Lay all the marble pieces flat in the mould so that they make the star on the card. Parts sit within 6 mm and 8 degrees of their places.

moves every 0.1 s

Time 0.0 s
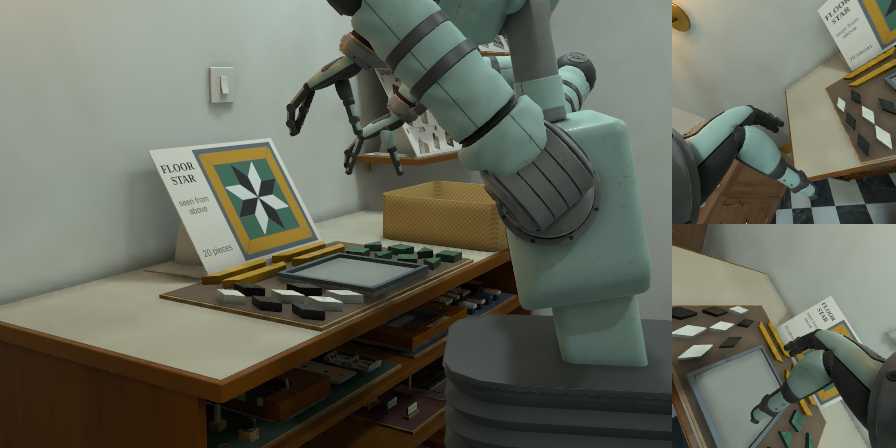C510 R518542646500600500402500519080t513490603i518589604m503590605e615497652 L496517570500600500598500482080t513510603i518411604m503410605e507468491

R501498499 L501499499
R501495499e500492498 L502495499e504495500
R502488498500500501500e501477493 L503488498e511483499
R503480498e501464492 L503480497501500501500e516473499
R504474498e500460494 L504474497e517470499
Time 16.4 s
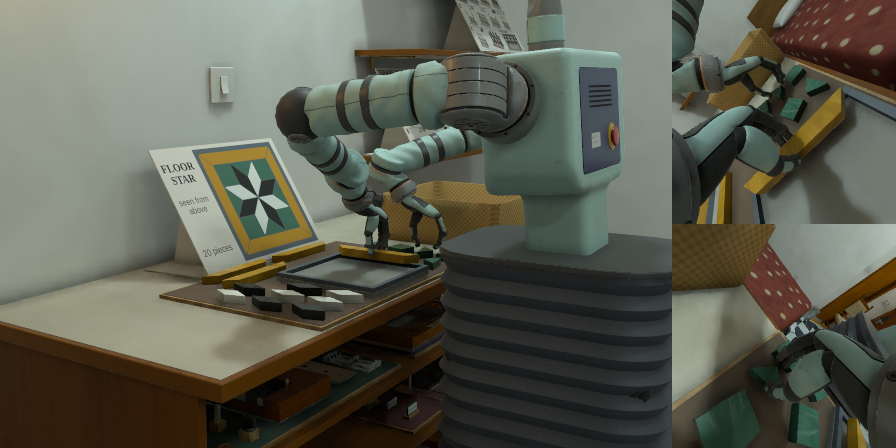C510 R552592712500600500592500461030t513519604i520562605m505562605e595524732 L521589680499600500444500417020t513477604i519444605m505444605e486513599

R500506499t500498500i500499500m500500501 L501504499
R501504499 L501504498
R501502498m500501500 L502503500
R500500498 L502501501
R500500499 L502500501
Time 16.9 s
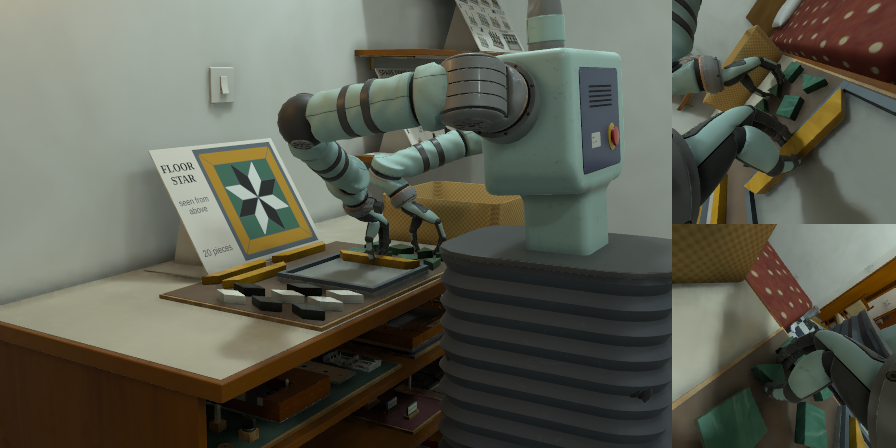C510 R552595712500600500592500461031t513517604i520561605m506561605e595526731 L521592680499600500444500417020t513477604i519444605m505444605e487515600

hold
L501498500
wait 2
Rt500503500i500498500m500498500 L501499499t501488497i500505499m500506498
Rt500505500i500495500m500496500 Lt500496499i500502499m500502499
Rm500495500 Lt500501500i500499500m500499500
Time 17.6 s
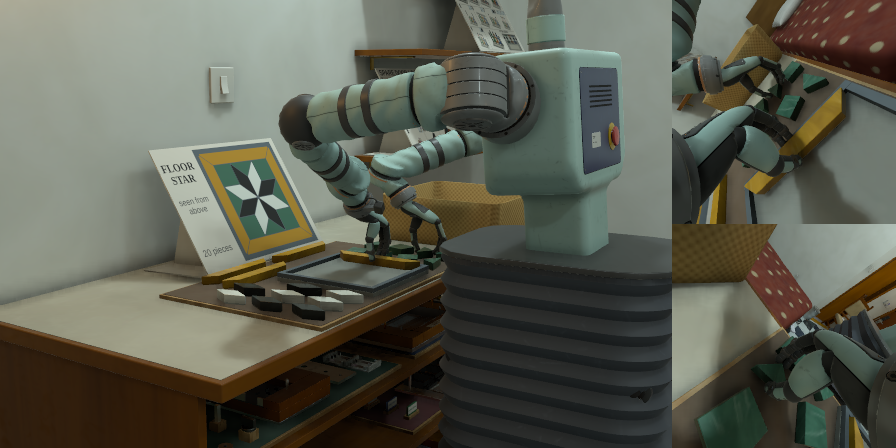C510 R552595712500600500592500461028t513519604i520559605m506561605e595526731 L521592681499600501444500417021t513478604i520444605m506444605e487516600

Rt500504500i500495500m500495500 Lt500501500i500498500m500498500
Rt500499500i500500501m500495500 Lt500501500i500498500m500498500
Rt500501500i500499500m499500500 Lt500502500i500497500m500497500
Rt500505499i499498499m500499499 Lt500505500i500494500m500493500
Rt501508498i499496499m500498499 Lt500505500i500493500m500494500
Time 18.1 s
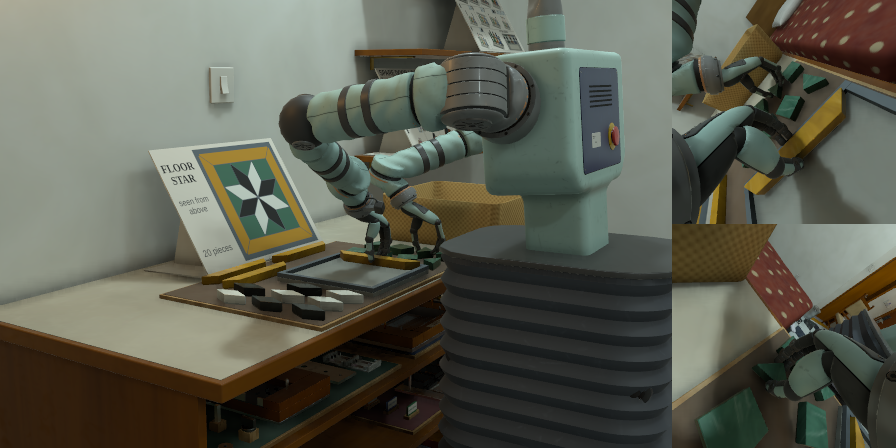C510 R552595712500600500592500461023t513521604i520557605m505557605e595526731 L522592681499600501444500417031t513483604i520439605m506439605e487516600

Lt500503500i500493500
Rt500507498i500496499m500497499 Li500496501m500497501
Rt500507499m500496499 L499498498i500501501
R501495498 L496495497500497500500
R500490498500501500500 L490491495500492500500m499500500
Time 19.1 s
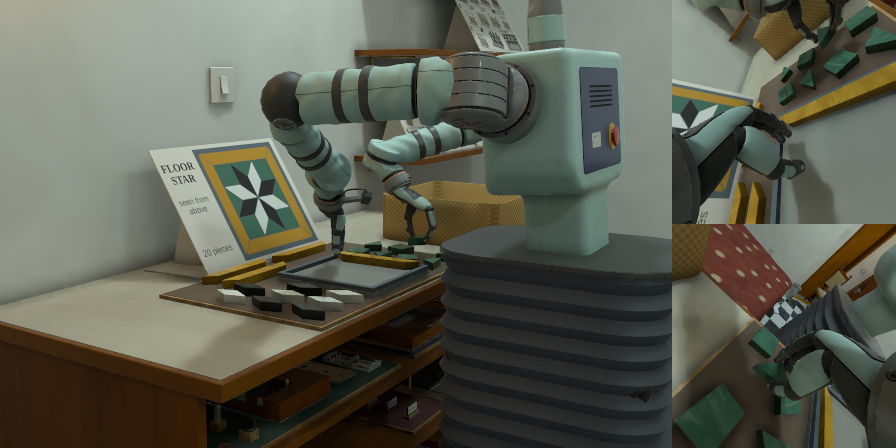C510 R546586705500600501574501433021t513523604i520556605m506556605e594521732 L497587672500600500504500400035t513485604i520437606m506436606e481506588

R471496466500544500500t501510498 L436498476500452500500
R467499462500550500500m500495498 L438499477500453501500
R465498460499554500500i499494499m500494498 L443500479500456501500
R466498462499553501500 L452503482500463501500e500506497
R469499464500549502500 L462505485500470501500
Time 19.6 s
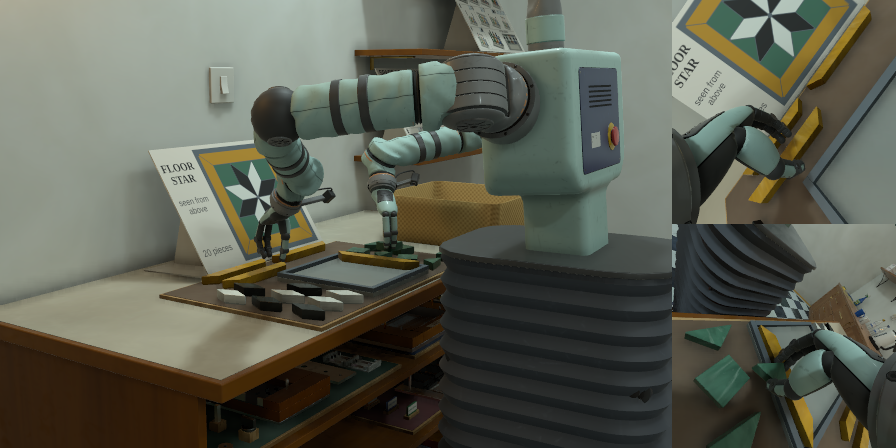C510 R527586685502600501488501401021t513522604i520556606m506556605e593526730 L466588661500600500574500433035t513485604i520437606m506436606e478512577

R474502469500541502500 L475505490500480501500
R479505475499533502500 L486505494499489500500
R486505482499523501500 L494502497499495500500
R492504489500513501500 L499499499500498501500
R497502495500506501500
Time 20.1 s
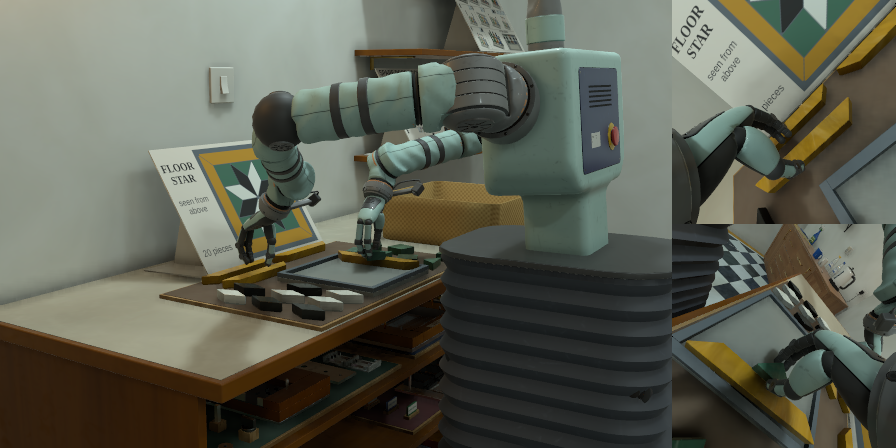C510 R518588675501600500445501416020t513522604i520556606m506556605e591529729 L460590659500600500584500445035t513485604i520437606m506436606e479514578

L502499499500500500500
hold
hold
hold
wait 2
L500499501
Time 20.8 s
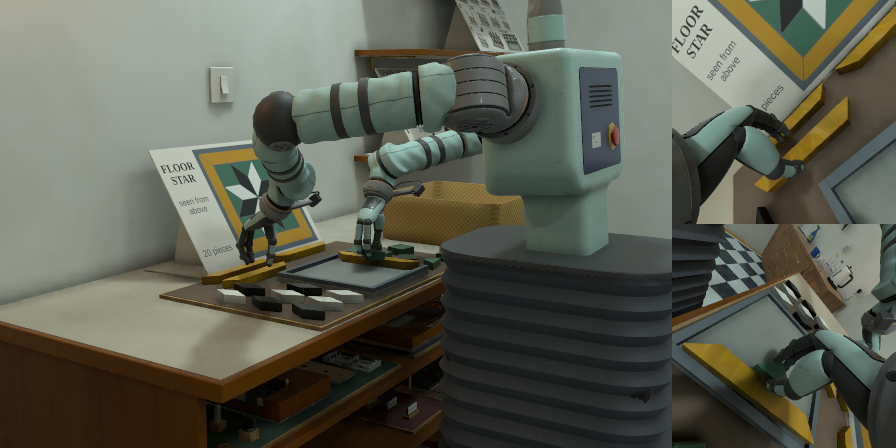C510 R518588675501600500445500417020t513522604i520556606m506556605e591529729 L460590659500600500584500445035t513485604i520437606m506436606e479514578

hold
hold
hold
R501498498 L501502499t500498500i500502499m500502499
R500496497500499500500 L501505500t500494499i500504499m500504499
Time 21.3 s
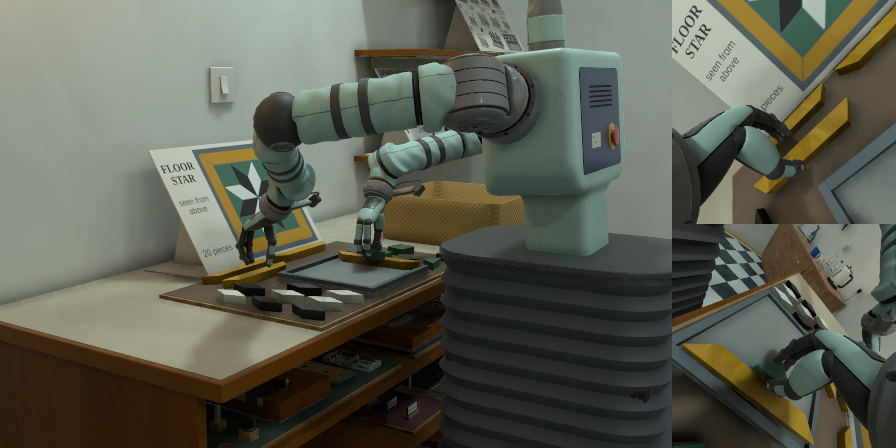C510 R518588675501600500445500417021t513522604i520556606m506556605e591529729 L460590660500600500584500445034t513484604i520437605m506437605e479515578

L501507500t500499500i500501500m500501500
L500508499t500496500i500502500m500502500
R501502499 L500506499t500501500i500499500m500500501
R501504500 L501504499t500501500
R502504502 L502502499i500499500
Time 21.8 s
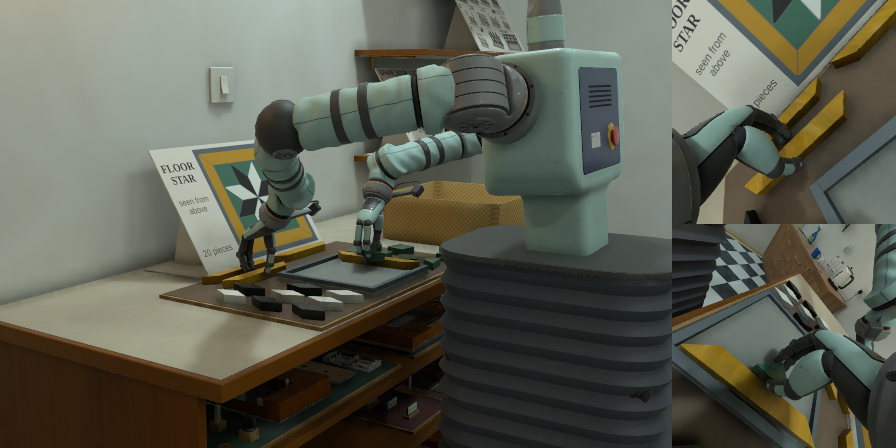C510 R518589674501600500445500416021t513522604i520556606m506556605e591529728 L460595660500600500584500445030t513481604i520439605m506439606e480518579

R503503504 L501501499m500500499
R503502505
R503501504
L501498500
hold
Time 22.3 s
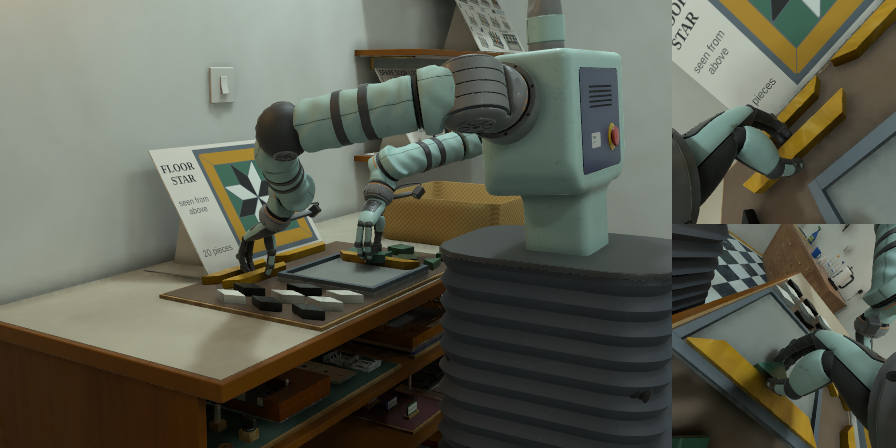C510 R518590676501600500445500416020t513524604i521557606m506557605e592530729 L460595659500600500584500445031t513482604i520438605m506439605e480518579

hold
hold
hold
R501499500
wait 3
R501498499
hold
R501499500
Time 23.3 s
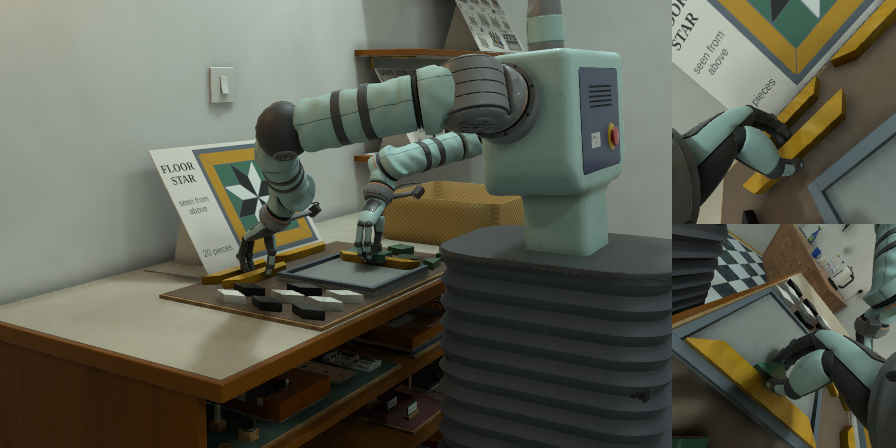C510 R518590676501600500445500416020t513524604i521557606m506557605e592530729 L460595660500600500584500445031t513482604i520438605m506439605e480518579

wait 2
Rt500504499i499497499m500497499 Lt500496500i500504500m500504500
Rt500499500i500501500m500501500
Lt500496500i500504500m500504500
Rt500498500i500501500m500501500 Lt500501500i500504500m500504500
Rt500497500i500502500m500502500 Li500504500m500504500
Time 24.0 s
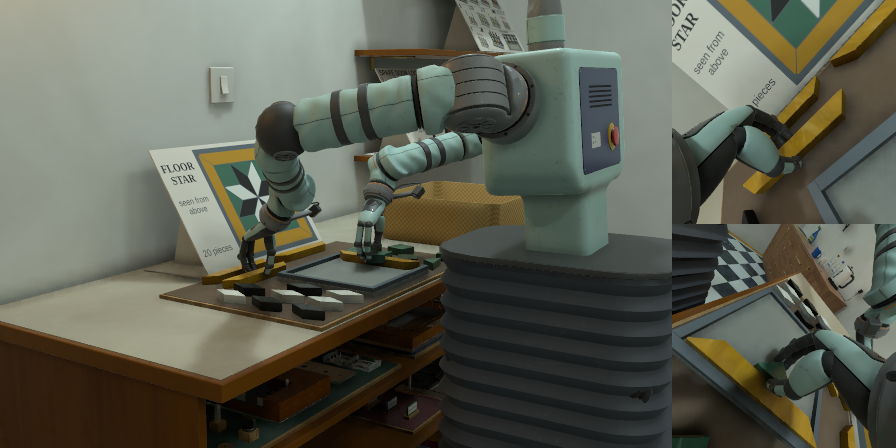C510 R518590676501600500445500416024t513522604i521559606m506559606e592530729 L460595660500600500584500445023t513480604i520443605m506443605e480518579

Rt500496500i500503500m500503500 Li500502500m500499500
Rt500489500i499509499m500509499 Lt500494499m500502499
Rt500488500i499507499m500507499 Lt501487497i499504498m499504498
Rt500489500m500504500 Lt501483496i499507498m499507498
Rt500496500i500501500 Lt501485496
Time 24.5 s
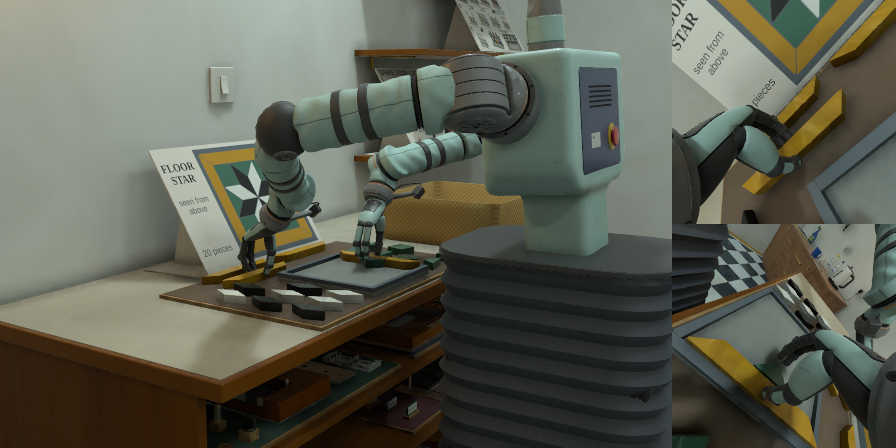C510 R518590676501600500445500416043t513511604i520567605m506567605e592530729 L460595660500600500584500445020t513478604i519445605m505444605e480518579

R502497503t500501500 L500496500i499507498m500507497
R505496508500501500500 L500493500
R510494518500503500500 L503486500
R514493529500505501500 L506480501m500507498
R518494539500506501500 L514478505
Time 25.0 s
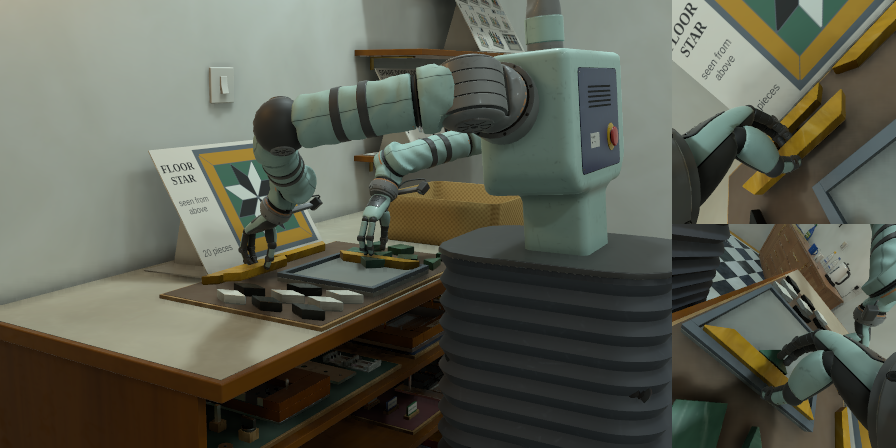C510 R522588684500600500442500419043t513511604i520567605m506567605e599527732 L461591660500600500584500445020t513478604i519445605m505445605e479515579

R522496548500508500500 L525481510
R524499553500509500500 L535487516
R524500554500509500500 L542494520e507500526
R521501549501508500500 L543497521
R518503541501507499500 L540498519
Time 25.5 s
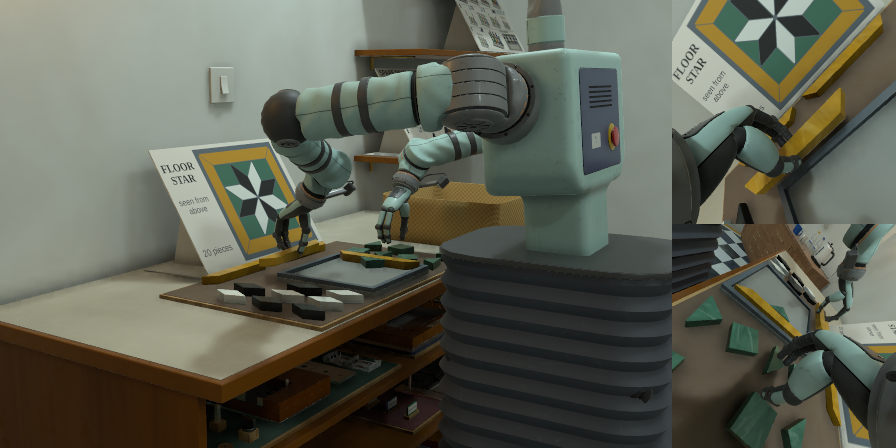C510 R534588712499600500430499429043t513511604i520567605m506567605e618522735 L480586670500600500584500445020t513478604i519445605m506445605e482514589

R513505529500506499500 L532498513
R508504517 L521499507
R504502508501501500500 L510499503
L504498500
hold
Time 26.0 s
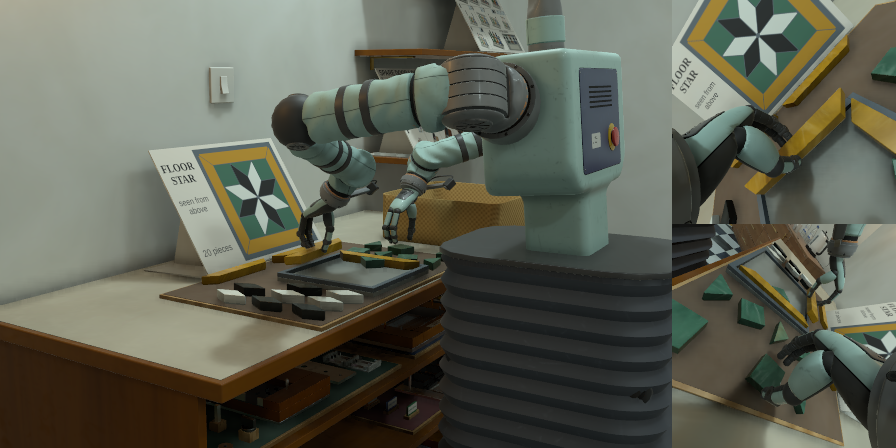C510 R538590722500600500426500433043t513511604i520567605m506567605e622522735 L490586674500600500584500445020t513478604i519445605m506445605e485516595

hold
L500498499
R501498499
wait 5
L500498498
hold
hold
R500499498m500501500
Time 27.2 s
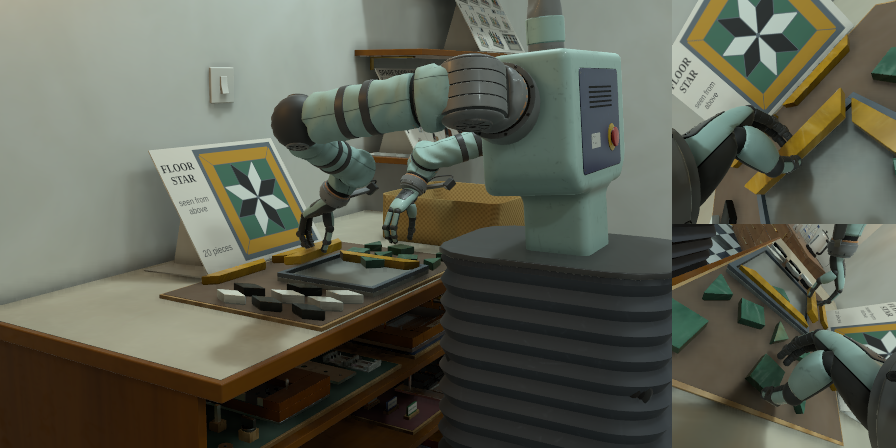C510 R538590722500600500426500433043t513511604i520567605m506567605e622522735 L490586674500600500584500445020t513478604i519445605m506445605e484516595

R499500497500501500500t500497500i500504500m500504500 L502498498500500501500
R498502496 L503499497499500501500
R499505496i500503500 L502501498
R500507497 L501502499
R500506498 L501503499
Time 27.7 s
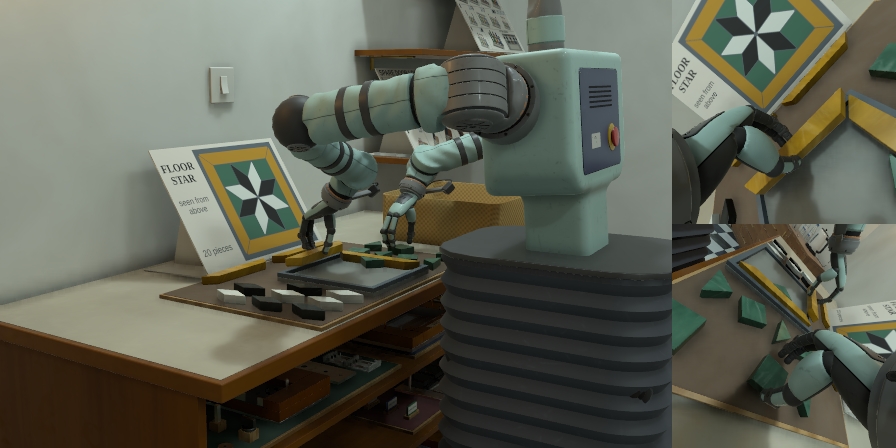C510 R537593721500600500425500434049t513509604i520571605m506570605e621524735 L490587674499600499584500445020t513478604i519445605m506445605e485516596

R500504498 L501505498
R500502498 L500508499
R501500498 L500509500
L501505500
hold
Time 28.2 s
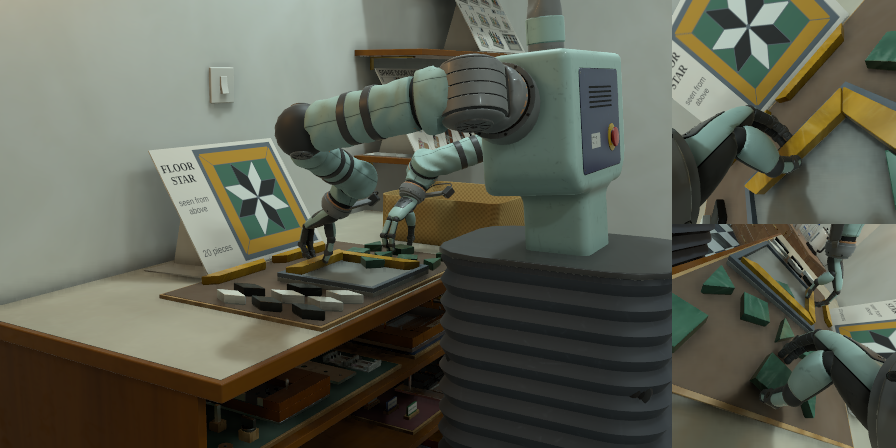C510 R537595721500600500425500434049t513508604i520571605m506570605e621525735 L490592674499600499584500445020t513478604i519445605m506445605e486520596

L500498499
L500498499
hold
R500499499
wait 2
Rt500504500i500497500m500497500 Lt501489497i500505499m499506497
Rt500506500i500495500m500495500 Lt500496499i500502499m500502499
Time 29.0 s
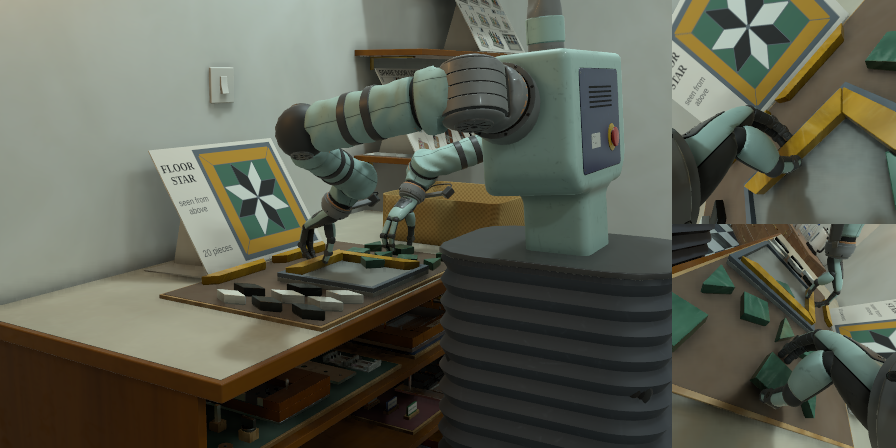C510 R537595721500600500425500434048t513509604i520570605m506570605e621525735 L490592674499600499584500445020t513478604i519445605m505445605e486520596

Rt500501500i500495500m500495500 Lt500501500i500499500m500499500
Ri500495500m500495500 Lt500501500i500499500m500499500
Rt499500500i499500500m499500500 Lt500502500i500498500m500498500
Rt500506500i500499500m500499500 Lt500502500i500497500m500497500
Rt501511499i500497499m500498499 Lt500505500i500494500m500493500
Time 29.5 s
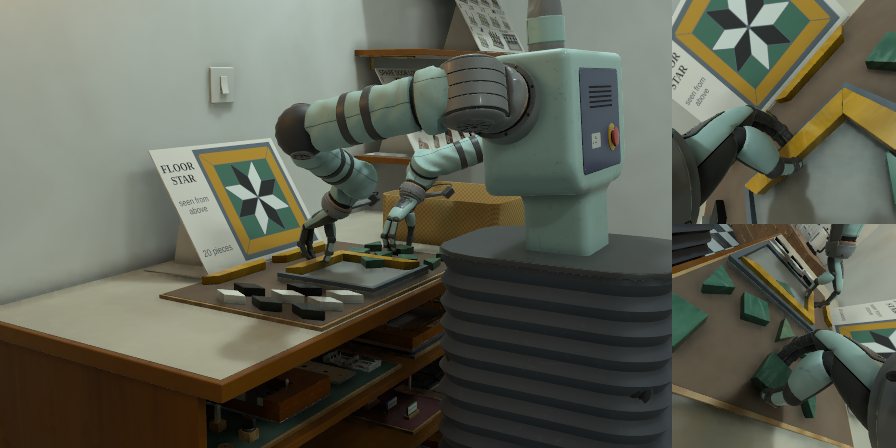C510 R537595721500600500425500434042t513511604i520566605m505566605e621525735 L490592674499600499584500445026t512481604i520442605m505442605e486520596

Rt501512499i500495500m500495499 Lt500506500i500493500m500492500
Lt500505500i500494500
Rt500511499i499494500m500493499
Ri499494499
hold
R500497499 L500499498
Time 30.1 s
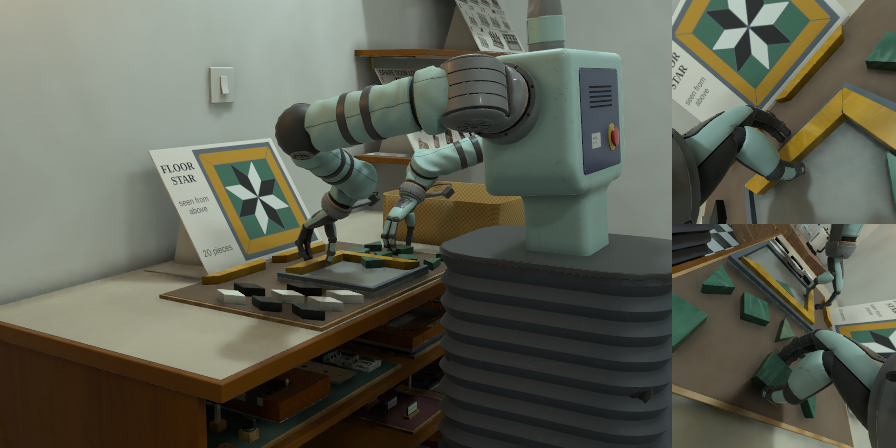C510 R537595721500600500425500434040t513512605i520565605m506565605e621525735 L490592674499600499584500445039t512487604i520435605m505434605e486520596

R501494499 L497496494500503500500
R500490498 L493491488500508500500
R497484495 L485487477500517500500e484484469
R494479490500499500500 L477487466500525500500e481478453
R486479480500496500500 L469491455500532499500e482476439
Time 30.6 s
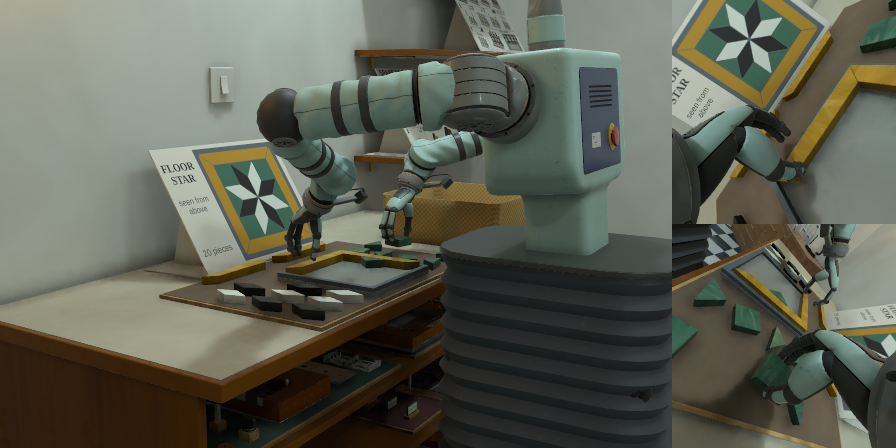C510 R535588718500600500426500433040t513512605i520565605m506565605e620522735 L482587663499600499563500422040t512487604i520434605m505434605e480513582

R479484472500495500500e477497501 L466495450500536499500e488475441
R481491475500496500500 L474498462501528499500
R487495483500497500500 L484498477501517499500
R491498487500497500500 L490499484500512500500
R492498487500497501500 L491498486499511500500e500480500
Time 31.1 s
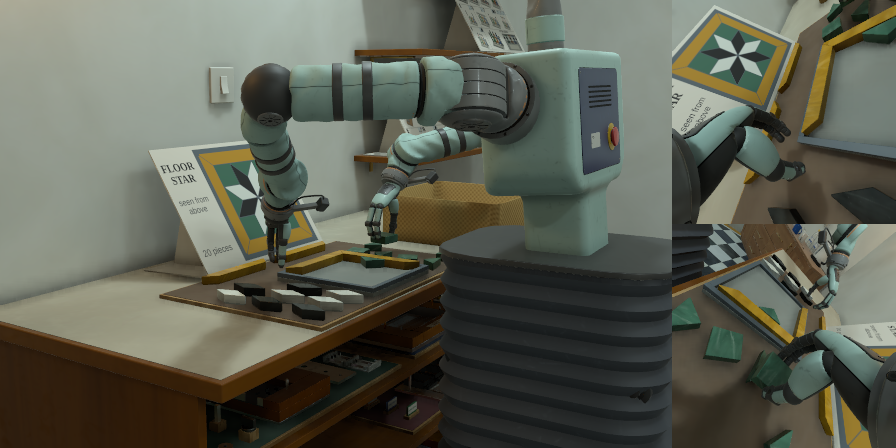C510 R526585708500600500431500427040t513512605i520565605m506565605e611522735 L471587647499600500526500404040t512487604i520434605m505434605e476503563

R491498487500498501500 L492499485499511499500e501475507
R490498486500498500500 L491499484500511499500e502474510
R490498486500498500500 L491498484500511499500e502479509
R486498481500497500500 L488500484500511500500
R480497474500495500500 L486502482500514501500
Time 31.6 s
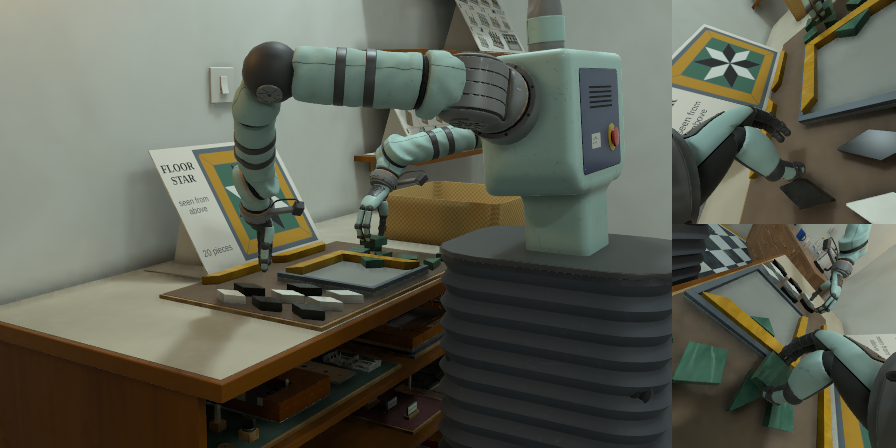C510 R519585699500600500435500424040t513512605i520565605m506565605e603524734 L464587639500600500505500400040t512487604i520434605m505434605e477495562

R476498469500494500500 L486503476500517500500
R475498466500494501500 L486503476500516500500
R474498465500494501500 L490503482501513500500
R477499470500495500500 L495503489501509500500
R485499480500497500500t501512498m499495498 L498501496
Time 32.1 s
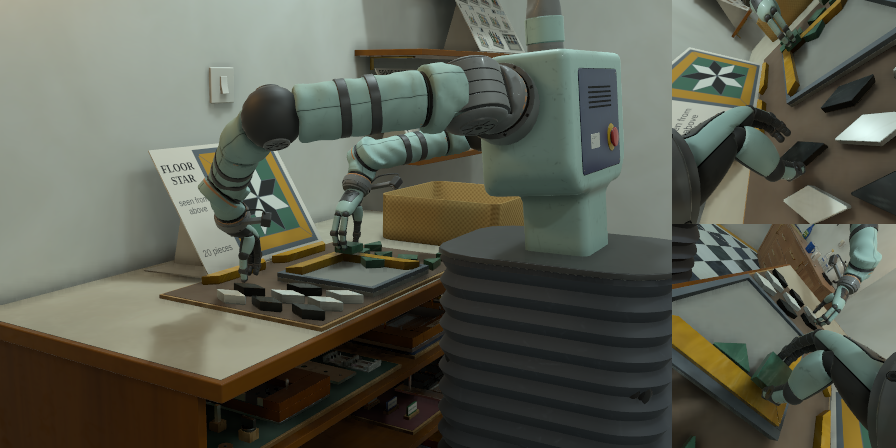C510 R505585682501600500444500417040t513512605i520565605m506565605e585528726 L458590629500600501482501402040t512487604i520434605m505434605e478511548

R492498489500498501500
R498499495
hold
hold
hold
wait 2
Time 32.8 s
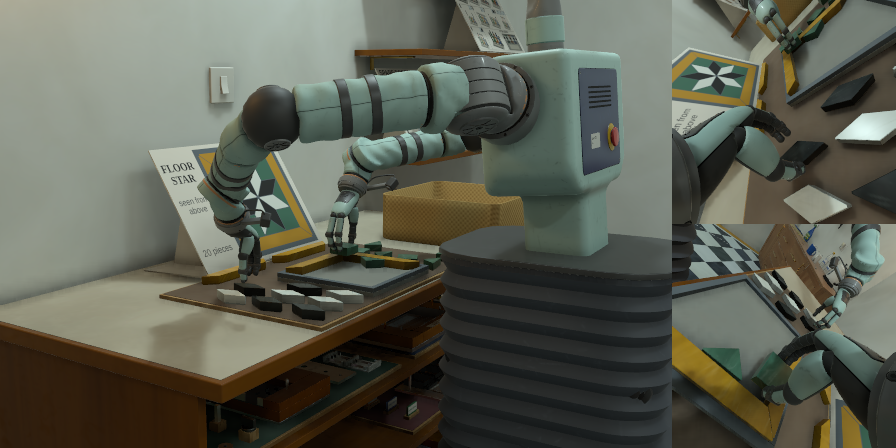C510 R504586680500600500445500417039t513513604i519565605m505565605e582529725 L458590630500600501482501402040t512487604i520434605m505434605e478511548

hold
R502498501 L502498501
hold
hold
R503499497500499500500 L502502500499499500500t500499500i500501500m500501500
R504500494 L502506500t501496500
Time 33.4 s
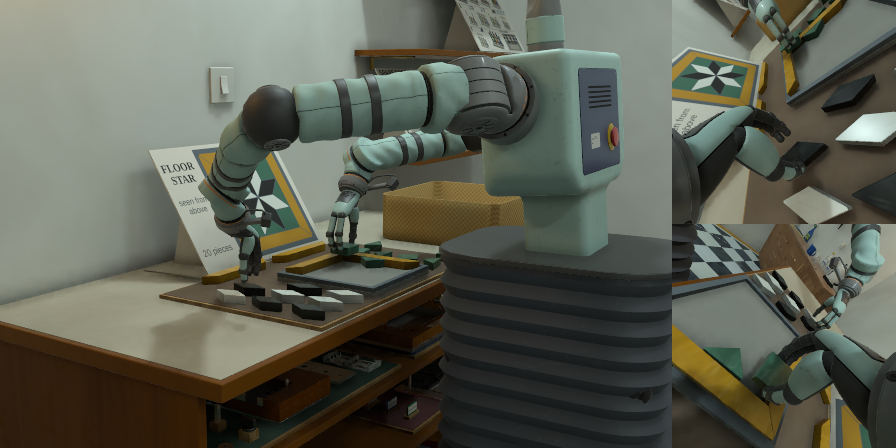C510 R504586680500600500445500416039t513513604i519565605m505565605e582529725 L458590630500600500482500402039t512487604i520435605m505434605e478511549

R503502496 L502507500t501492499i500503500m500503499
R501503498 L502508500t500498500i500501500m500501500
R501504499 L502506500t500502500
R501505500 L501504500t500504501
R502504503 L501502500
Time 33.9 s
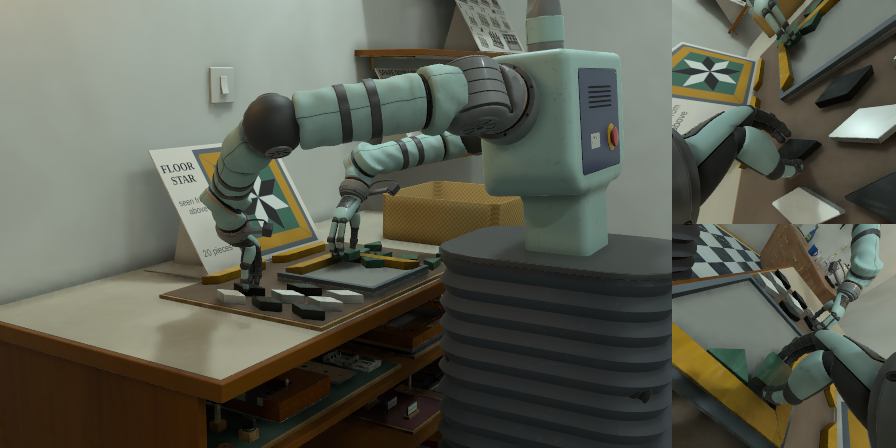C510 R505589679500600500446500416039t513513604i519565605m505565605e582530724 L458595630500600500483500402035t513484604i520436605m505436605e478514550

R502502506
R502500506 L501499500
R502499503
hold
R501498500
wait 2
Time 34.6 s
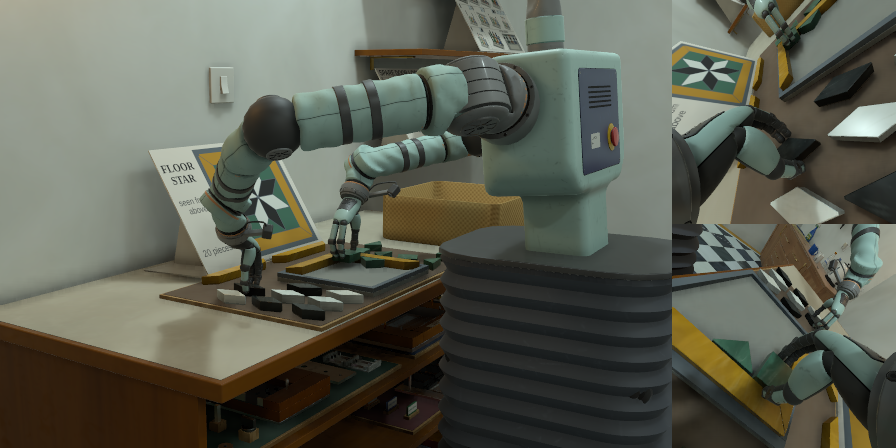C510 R505590681500600500446500416039t513513604i519565605m505565605e583531724 L458595630500600500483500402037t513486605i520436605m505436605e478515550

Rt500508499i500496499m500496499 Lt500496500i500502500m500503500
Rt500502500i500499500m500499500 Lt500494500i500504500m500505500
Rt500499500i500501500m500501500 Lt500494500
Rt500499500i500501500m500501500 Lt500495499i500504500m500505500
Rt500498500i500502500m500502500 Lt500500499i500504500m500499500
Rt500498500i500503500m500503500 Lt500498499i500499500m500501499
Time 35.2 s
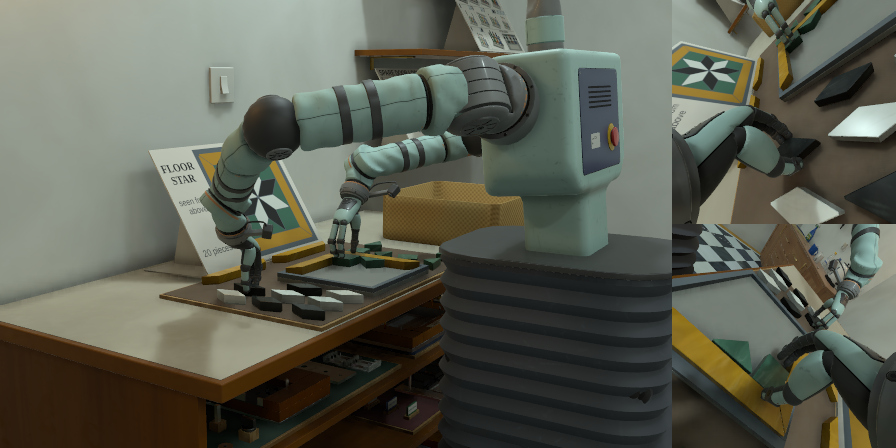C510 R505590681500600500446500416043t513511605i520566605m505566605e583531724 L458595630500600500483500402028t513481604i520440605m505440605e478515550

Rt500496500i500505500m500504500 Lt500493499i500501500m500502499
Rt500497500m500504500 Lt501488498i500503499m500505499
Lt501488498i500505499m500505499
hold
R502498501500499500500 L502497500m500506498
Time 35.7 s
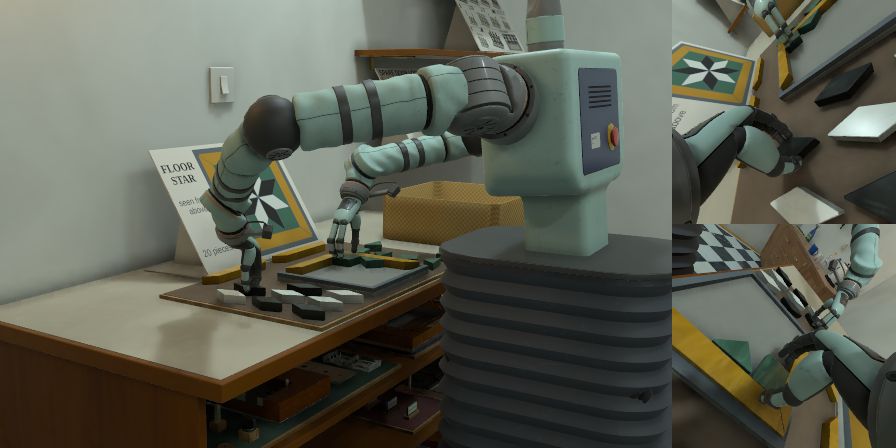C510 R505590681500600500446500416051t513507605i520571605m505571605e583531724 L458595630500600500483500402026t513479604i520440605m506440605e478515550

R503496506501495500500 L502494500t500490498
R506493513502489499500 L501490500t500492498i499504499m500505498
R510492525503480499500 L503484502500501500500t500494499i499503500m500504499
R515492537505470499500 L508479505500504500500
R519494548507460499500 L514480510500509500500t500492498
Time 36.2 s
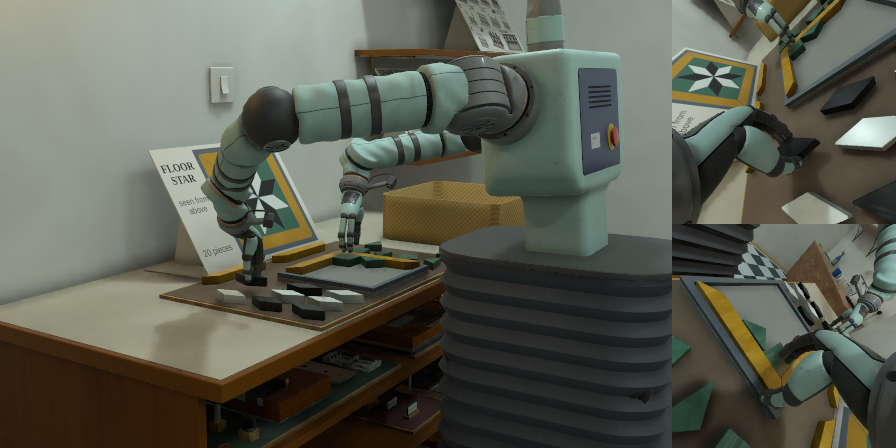C510 R509587692500600505473505404051t513507605i520571605m505571605e583528725 L460589631500600500480500402027t513480604i520440605m506440605e478511549

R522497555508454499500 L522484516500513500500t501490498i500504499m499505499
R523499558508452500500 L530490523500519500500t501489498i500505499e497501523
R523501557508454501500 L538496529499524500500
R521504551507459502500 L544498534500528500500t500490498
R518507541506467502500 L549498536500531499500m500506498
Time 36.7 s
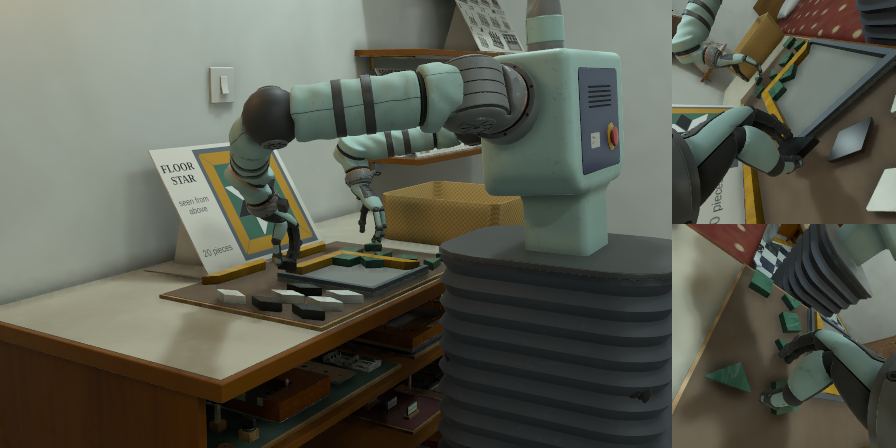C510 R520588722488598514554518418051t513507605i520571605m505571605e580525725 L477585645499600500444499417026t513479605i520440605m505440605e477513562

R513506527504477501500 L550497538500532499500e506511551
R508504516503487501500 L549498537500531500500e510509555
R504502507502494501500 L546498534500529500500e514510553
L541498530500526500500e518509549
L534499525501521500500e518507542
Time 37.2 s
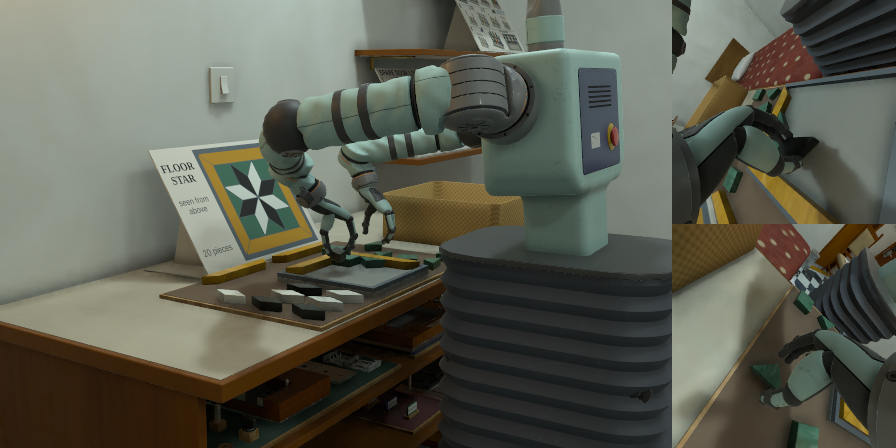C510 R524590731483597514571522434051t513507605i520571605m505571605e581526725 L503585665500600499408500462026t513479605i520441605m505440605e483518590

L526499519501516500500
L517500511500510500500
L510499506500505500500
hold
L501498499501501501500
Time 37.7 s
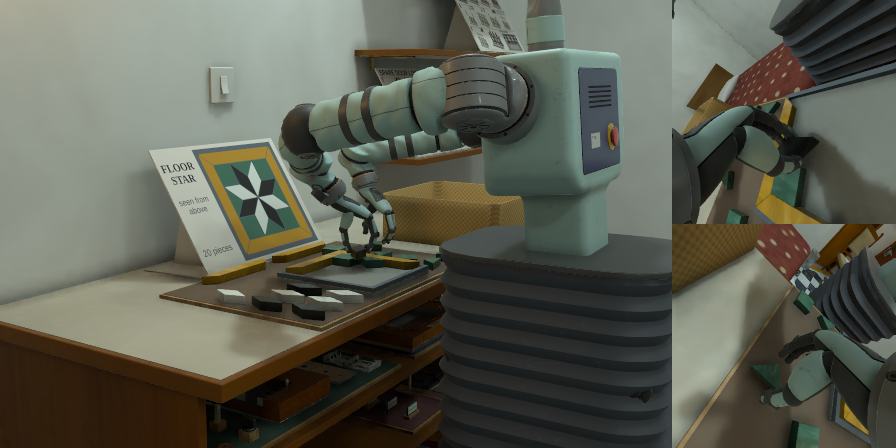C510 R524590731483597515571522434051t513507605i520571605m505571605e581526725 L511586672500600499402500479026t513479605i520441605m505440605e488520601

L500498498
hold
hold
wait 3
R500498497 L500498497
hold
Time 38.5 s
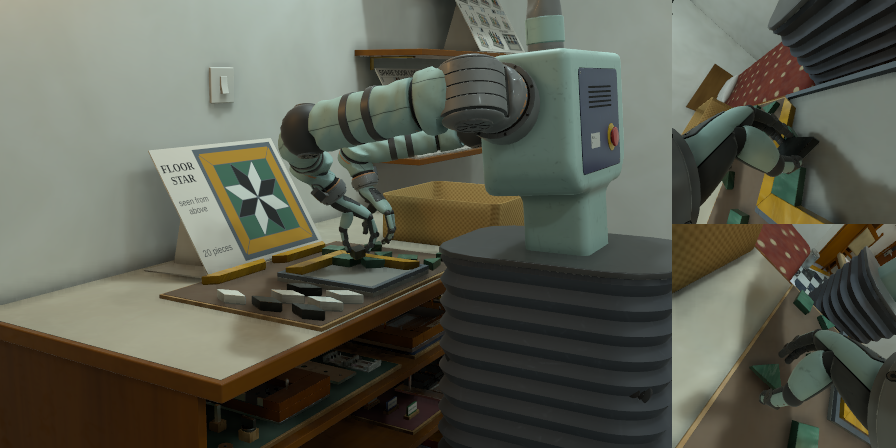C510 R524590731483597515571522434051t513507605i520571605m505571605e581526725 L511586671499600500402499479026t513479605i520441605m505440605e488519600

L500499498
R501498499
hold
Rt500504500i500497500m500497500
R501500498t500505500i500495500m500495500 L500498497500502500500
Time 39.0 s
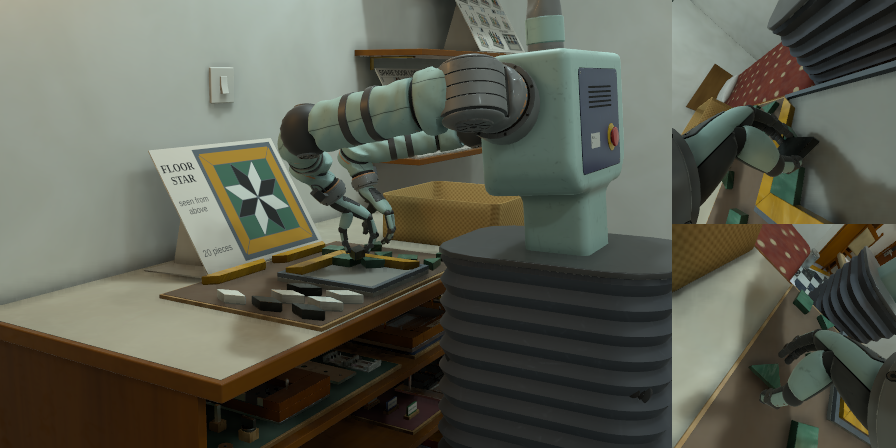C510 R524591731483597515571523434048t513509605i520570605m505570605e581526725 L511586671499600500402499480026t513479605i520441605m505440605e488520600

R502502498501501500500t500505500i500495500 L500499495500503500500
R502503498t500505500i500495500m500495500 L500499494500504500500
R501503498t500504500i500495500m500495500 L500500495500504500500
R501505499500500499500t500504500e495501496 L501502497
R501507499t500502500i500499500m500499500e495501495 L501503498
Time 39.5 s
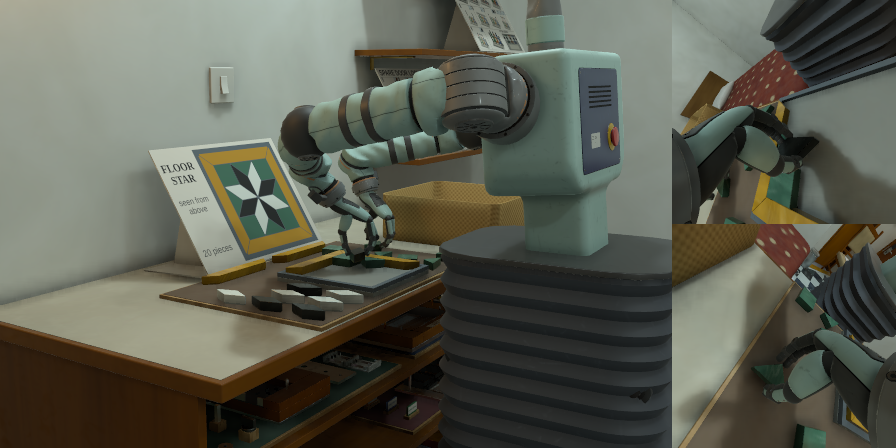C510 R524594731484598516571522433035t513515605i520563605m505563605e581527725 L511587670500600500401500485026t513479605i520441605m505440605e488520600

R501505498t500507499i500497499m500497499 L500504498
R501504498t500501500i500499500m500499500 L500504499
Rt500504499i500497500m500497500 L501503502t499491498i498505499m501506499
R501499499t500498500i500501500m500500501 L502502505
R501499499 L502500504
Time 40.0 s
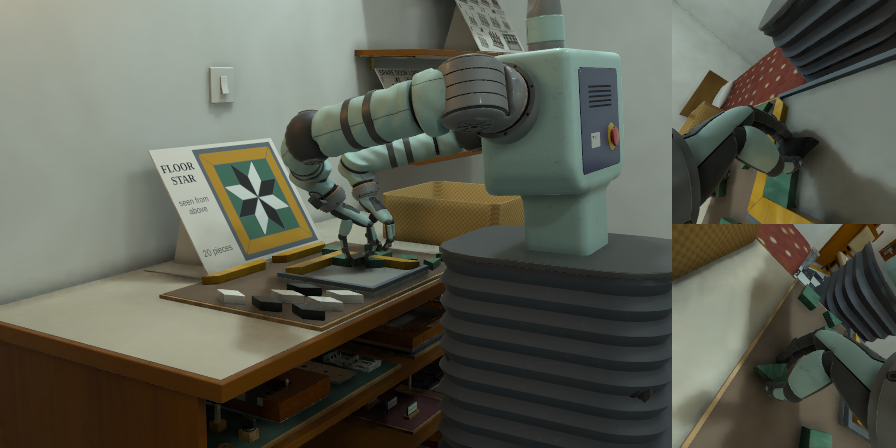C510 R524596730484598516571522433030t513518604i520561605m505561605e580528724 L511590671500600500401500485026t513479605i519441605m506440605e490522602

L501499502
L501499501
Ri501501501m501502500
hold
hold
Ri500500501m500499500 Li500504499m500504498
